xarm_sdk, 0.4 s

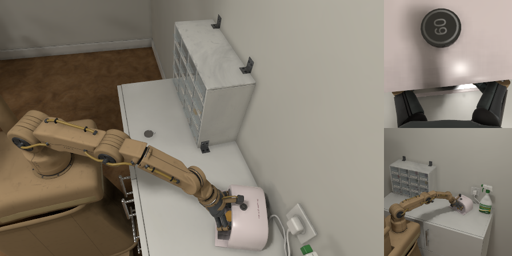R 559 -278 16, 54 -26 -80, -43 -90 0, 42, tips 0 -29 108, 10 28 109, -10 27 109. Camera 308 -498 766, 24 60 -76, 96 -28 8
arm.set_servo_cartesian([559.2, -278.5, 16.5, 179.9, -37.0, -25.2])
arm.set_gripper_position(338)
arm.move_thumb(0.0, -28.9, 107.9)
arm.move_index(9.7, 27.9, 109.3)
arm.move_middle(-9.7, 27.3, 109.0)

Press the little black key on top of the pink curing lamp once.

arm.set_servo_cartesian([551.7, -275.5, 25.1, 180.3, -35.5, -25.7])
arm.move_thumb(0.0, -28.8, 108.0)
arm.move_index(9.7, 28.1, 109.6)
arm.move_middle(-9.7, 28.0, 109.7)
